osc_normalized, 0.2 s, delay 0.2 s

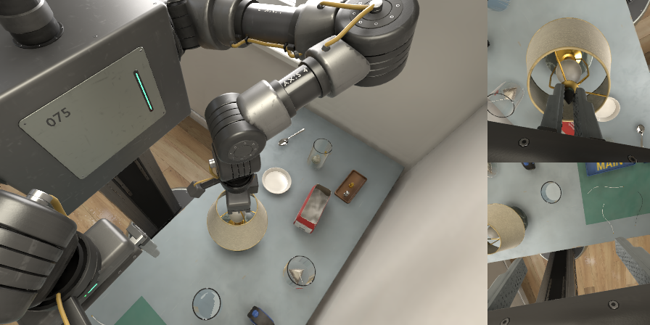R 349 -168 439, 0 0 -100, 0 -100 0, 110. L 347 90 241, 0 0 -100, -71 71 0, 13. Base. Camera 506 -93 840, -31 40 -86, 78 63 1

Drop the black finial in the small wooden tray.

[0.000, 0.000, 0.000, 0.000, 0.000, 0.000, -1.00, 0.000, 0.000, 0.007, -0.002, 0.002, 0.713, 0.84, 0.000, 0.000, 0.000]
